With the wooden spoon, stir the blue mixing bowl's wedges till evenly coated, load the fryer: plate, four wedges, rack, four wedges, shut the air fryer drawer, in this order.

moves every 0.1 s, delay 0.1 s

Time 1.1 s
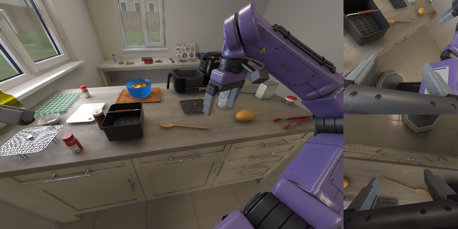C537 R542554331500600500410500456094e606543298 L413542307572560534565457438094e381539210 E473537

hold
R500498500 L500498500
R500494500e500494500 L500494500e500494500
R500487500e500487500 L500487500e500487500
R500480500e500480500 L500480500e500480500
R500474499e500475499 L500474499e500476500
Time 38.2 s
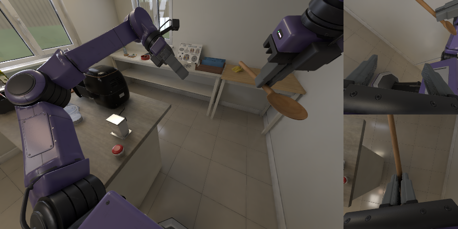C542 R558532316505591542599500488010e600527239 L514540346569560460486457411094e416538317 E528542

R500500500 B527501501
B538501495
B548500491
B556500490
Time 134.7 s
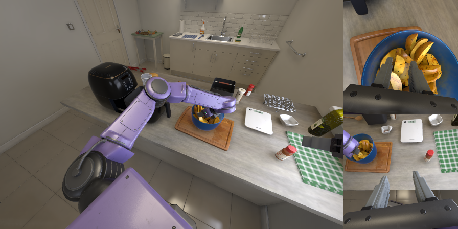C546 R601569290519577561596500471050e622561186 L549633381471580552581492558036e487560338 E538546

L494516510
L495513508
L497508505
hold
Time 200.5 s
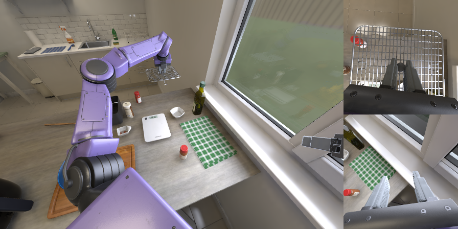C546 R601569290519577561596500471050e622561186 L487584434491587549598500519018e443544339 E538546

hold
L500499500
hold
B499500501
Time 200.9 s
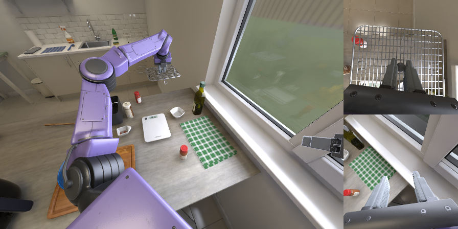C546 R601569290519577561596500471050e622561186 L487583433491587549598500519018e443543338 E538546

B495500506
B487500516
B477500526
L494498498 B468499534
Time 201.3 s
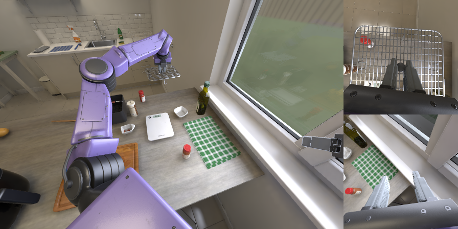C546 R601570290518577561596501471050e621560185 L486584433490587549598501519018e442543337 E538546

R494497497 B460499542
L496497496 B453499551
L499497497 B447498559
B443498567
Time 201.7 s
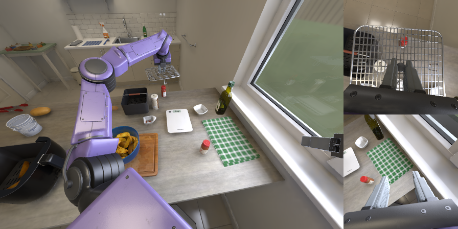C546 R601569290519577561596500471050e622560186 L486583433491587549598500519018e443543338 E538546

R499499499 L498498498 B440497572
B439497575
B440497577
L500498498 B442497574
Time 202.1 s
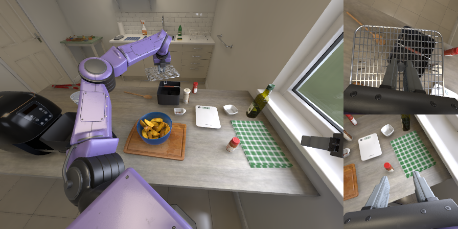C546 R601569290519577561596500471050e623560186 L486583433491587549598500519018e443543338 E538546

B445497571
B449498565
L503499499 B455498557
B463499548
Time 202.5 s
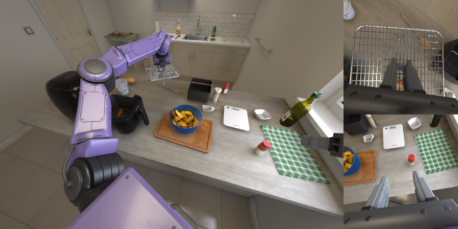C546 R601569290519577561596500470050e624560186 L486583433491587549598500519018e447544341 E538546

R502501500 B471499538
L505501502 B480500526
R504502500 B489500515
R505502500 L506500501
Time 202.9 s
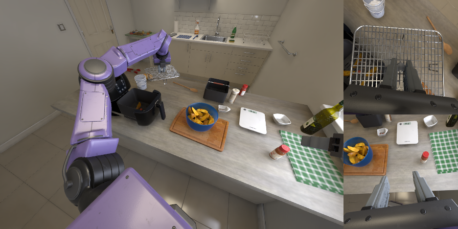C546 R601569290519576562596500470050e623560187 L487583434491587549598500518018e444544339 E538546

L505500501500500501500
hold
hold
hold
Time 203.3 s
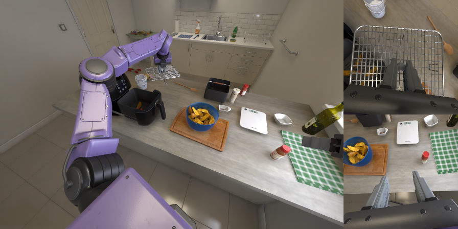C546 R601569290519577561596500471050e622561186 L487583433490587549598500519018e443543338 E538546

hold
R500499499
hold
hold
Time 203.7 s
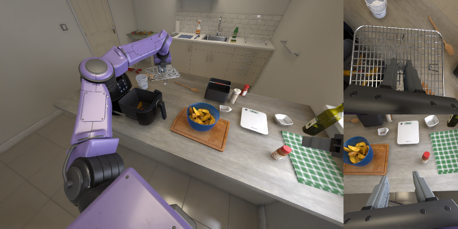C546 R601569290519577561596500471050e622560186 L487583433490587549598500518018e443543338 E538546

hold
hold
L490503492500505500500
L480507485500511500500
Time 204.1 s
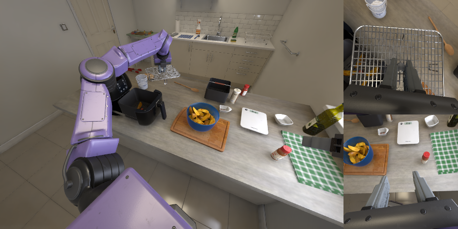C546 R601569290519577561596500471050e622560186 L486583433491587549599500517018e442543338 E538546

L470511478500517500500
L464513474500520499500
L462515472500521500500
L463516471499522500500
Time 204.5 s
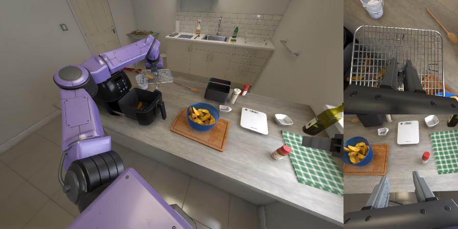C546 R601569290519577561596500471050e622561186 L474588425503586551600500494018e420550332 E538546

L464516471499522500500
L465517470499522500500
Re500500499 L465517470499522500500e467566477
L464516471500522500500e475560475
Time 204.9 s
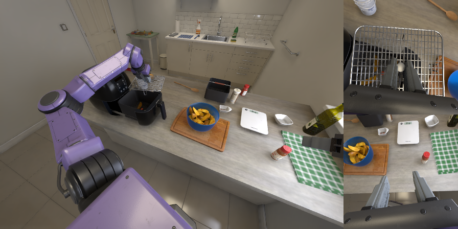C546 R601569290519577561596500471050e622560186 L462593414517586547594500467018e404571324 E538546

L464513475500518501500
L470510479500515501500
L482506487
hold
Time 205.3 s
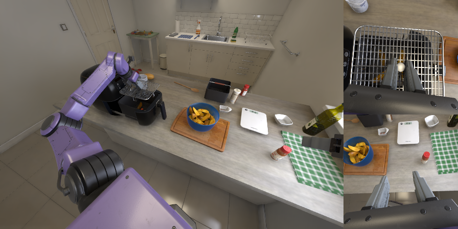C546 R601569290519577561596500471050e623561186 L452598407526586544586500449018e399585317 E538546

L498501498499501500500
hold
hold
L493507503
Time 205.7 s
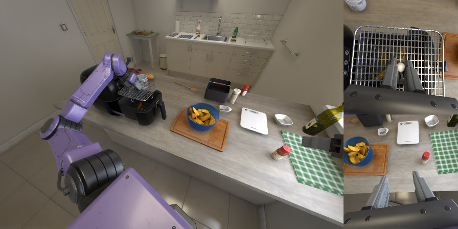C546 R601569290519577561596500471050e622560186 L451598406526587543586500449018e398585316 E538546

L488515506
L489522507
L494525504
L497528501
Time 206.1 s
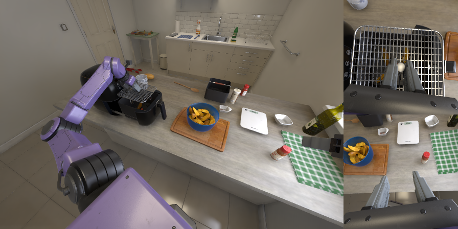C546 R601569290519577561596500471050e622560186 L448605408526587543586500449018e398588315 E538546

L499530500
L500536499
L501541499
L500545500
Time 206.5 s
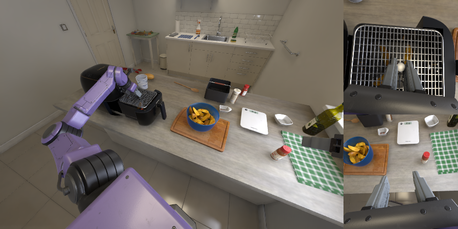C546 R601569290519577561596500471050e622560186 L447618409526587543586500449018e397592313 E538546

L500544500
L500537500
L500529499
L500521499
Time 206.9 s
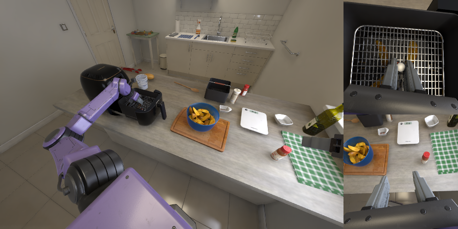C546 R601569290519577561596500471050e622560186 L447632409526587543586500449018e397596310 E538546

L500516499
L500509500
hold
hold
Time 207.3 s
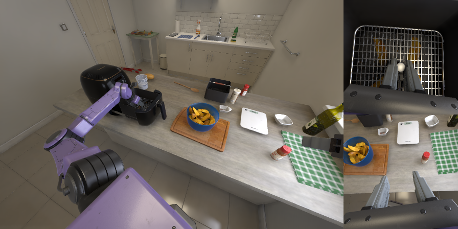C546 R601569290519577561596500471050e622560186 L447636409526587543586500449018e397598310 E538546

L500500499
hold
L500500499500500500518
L500500500
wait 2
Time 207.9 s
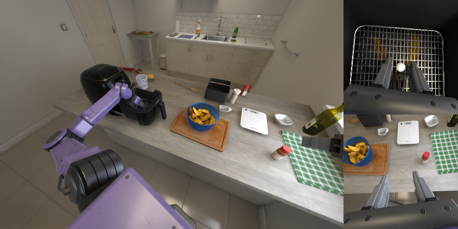C546 R601569290519577561596500471050e622560186 L447636409526587543586500449036e397598310 E538546

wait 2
L500498500
L500488500
L500474500
L500458499
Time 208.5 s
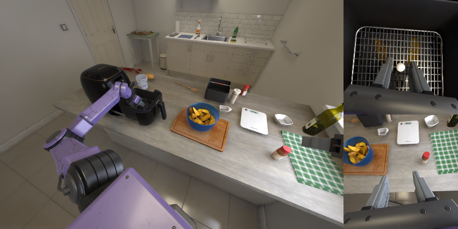C546 R601569290519577561596500471050e622560186 L447632409526587543586500449036e397597310 E538546

L501447499
L505442497
L513443494501499501500
L527456487502497503500
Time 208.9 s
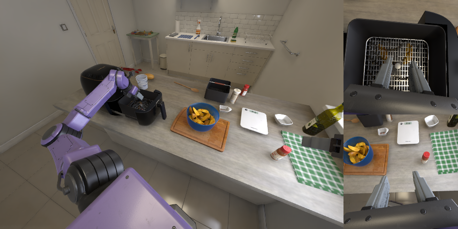C546 R601569290519577561596500471050e622561186 L449613408526586543586500449036e397591313 E538546

L540472481503495505500
L550485477504494506500
L554492475504494506500
L555494474505494505500
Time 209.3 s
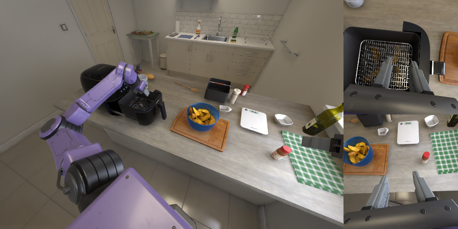C546 R601569290519577561596500470050e622560186 L467605399515586549589509456036e399584317 E538546

L554495473505494505500
L554495473504494505500
L554495474504494505500
L554495474504494505500
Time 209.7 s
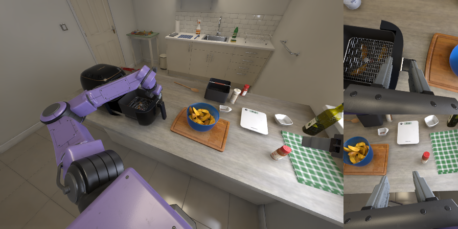C546 R601569290519577561596500470050e622560186 L484603391507583555591517463036e405570326 E538546

L554495473504495505500
L553494474504495505500
L551495475504495505500
L542496479503495504500
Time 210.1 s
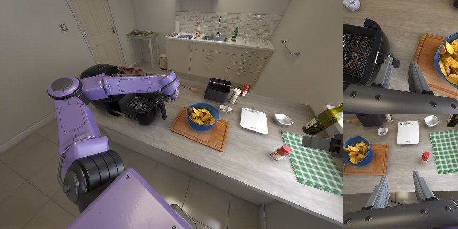C546 R601569290519577561596500470050e622560186 L503602381497581559592525470036e422551334 E538546

L532497484502497503500
L518498491501498501500
L508499496
hold
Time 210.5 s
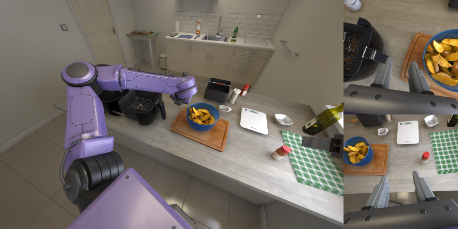C546 R601569290519577561596500471050e622560186 L511601377493579561592528474036e432545336 E538546

hold
hold
L508494498502500506500
L515487496503500511500
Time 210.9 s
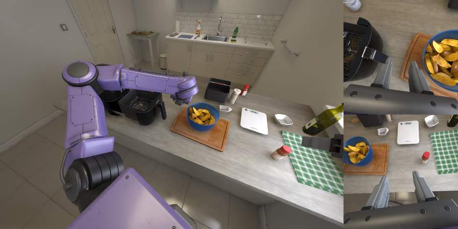C546 R601569290519577561596500471050e622560186 L512600377492579561592529474036e434544336 E538546

L521483494503500513500
L520484494503500512500
L514489496502500508500
hold
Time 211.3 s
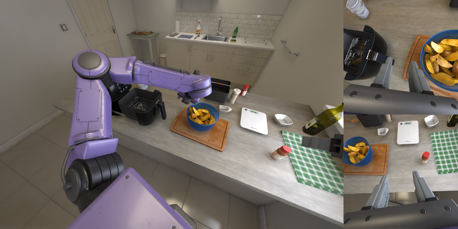C546 R601569290519577561596500470050e622560186 L518595375481574564587544476036e446536335 E538546

hold
L498500500500500500500
hold
L502501500500501500503
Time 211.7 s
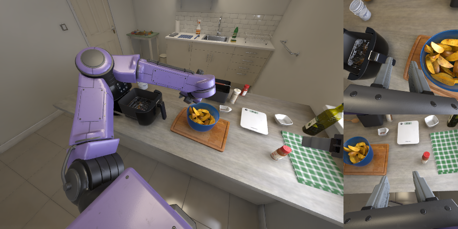C546 R601569290519577561596500471050e622560186 L519595375480574564586544476038e448536335 E538546

L511507502500506497500
L521515505500513495500
L527521507499518492500
L531522507499520491500
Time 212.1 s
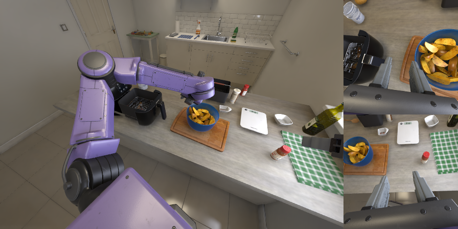C546 R601569290519577562596500471050e622560186 L526600376495575566584539462039e447539337 E538546

L532523507499521491500
L533523506499522491500
L533523505499522491500
L533522505499521490500
